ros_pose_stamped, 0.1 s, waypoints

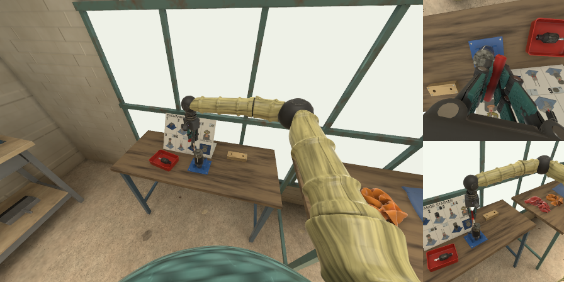R 828 36 268, 1 0 -100, 69 72 1, 14. Camera 134 -9 824, 76 -8 -64, -10 -99 0
pose: {position: {x: 0.8278, y: 0.0361, z: 0.2676}, orientation: {x: 0.374, y: 0.927, z: 0.003, w: 0.005}}
gripper: {position: 0.0140}

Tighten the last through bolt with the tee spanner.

pose: {position: {x: 0.8269, y: 0.0366, z: 0.2660}, orientation: {x: 0.570, y: 0.822, z: 0.002, w: -0.001}}
gripper: {position: 0.0000}
